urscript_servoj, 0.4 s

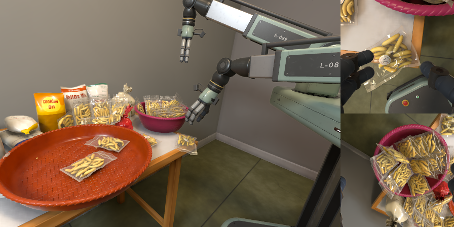R joints 21 109 159 0 -109 -111, 562 -364 345, 0 0 -100, 0 100 0, 126, tips 0 -75 146, 12 74 147, -12 74 147. L joints -43 82 56 -15 -65 102, 485 -163 110, 38 -4 -93, -55 -82 -19, 58, tips 0 38 145, 12 -37 147, -12 -37 146. Torso joints 613. Camera 536 554 374, 7 -94 -33, -99 -11 9
servoj([0.3609, 1.8998, 0.159, -0.0001, -1.9001, -1.9321]) # right
rq_move(0) # right
set_thumb([0.000, -0.075, 0.146]) # right
set_index([0.012, 0.074, 0.147]) # right
set_middle([-0.012, 0.074, 0.147]) # right
servoj([-0.7545, 1.4295, 0.056, -0.2541, -1.1266, 1.7770]) # left
rq_move(138) # left
set_thumb([0.000, 0.038, 0.145]) # left
set_index([0.012, -0.037, 0.147]) # left
set_middle([-0.012, -0.037, 0.146]) # left
set_torso([0.613])

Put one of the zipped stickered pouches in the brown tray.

servoj([-0.8187, 1.3880, 0.073, -0.3539, -1.1623, 2.1666]) # left
set_index([0.012, -0.036, 0.147]) # left
set_middle([-0.012, -0.037, 0.147]) # left
